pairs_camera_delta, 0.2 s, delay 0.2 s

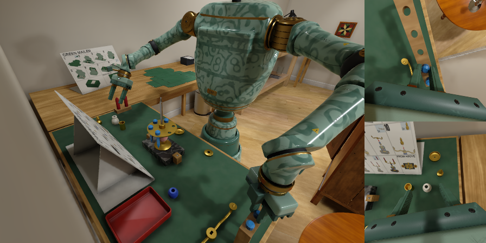R -349 -115 917, -34 94 2, -85 -31 43, 68. L 197 239 457, -3 83 55, 24 54 -81, 20. Base. Camera 546, 3 -84 -54

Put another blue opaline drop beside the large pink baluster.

R: position x=+0 y=+0 z=+0 | L: position x=+0 y=-10 z=-7 rotation rx=-0.1 ry=+0.0 rz=+0.0 grip=-20 | base forward=+0 left=+0 turn_left=+0.0
